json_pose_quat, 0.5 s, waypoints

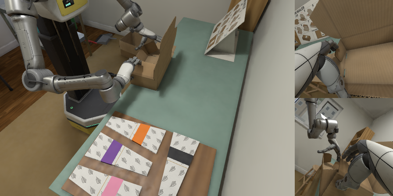R 559 -135 897, 2 76 -65, 1 65 76, 67, tips 12 10 134, 25 93 136, 6 93 135, -11 94 131. L 542 116 857, 12 -13 -98, -86 -51 -4, 104, tips 6 39 114, 24 -143 111, 7 -143 112, -11 -143 108. Base. Camera 947 -753 1525, -28 58 -76, 90 44 0
{"right": {"position": [0.559, -0.135, 0.897], "rotation": [0.006, 0.010, 0.909, 0.417], "gripper": 0.067, "thumb": [0.012, 0.010, 0.134], "index": [0.025, 0.093, 0.136], "middle": [0.006, 0.093, 0.135], "ring": [-0.011, 0.094, 0.131]}, "left": {"position": [0.542, 0.116, 0.857], "rotation": [0.028, 0.864, -0.496, 0.085], "gripper": 0.104, "thumb": [0.006, 0.039, 0.114], "index": [0.024, -0.143, 0.111], "middle": [0.007, -0.143, 0.112], "ring": [-0.011, -0.143, 0.108]}, "base": [0.000, 0.000, 0.000]}

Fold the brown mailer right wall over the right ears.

{"right": {"position": [0.538, -0.131, 0.897], "rotation": [0.004, 0.006, 0.909, 0.417], "gripper": 0.068, "thumb": [0.012, 0.009, 0.134]}, "left": {"position": [0.534, 0.128, 0.849], "rotation": [0.051, 0.824, -0.559, 0.071], "thumb": [0.006, 0.040, 0.114], "index": [0.023, -0.129, 0.120], "middle": [0.007, -0.142, 0.112], "ring": [-0.011, -0.143, 0.109]}}
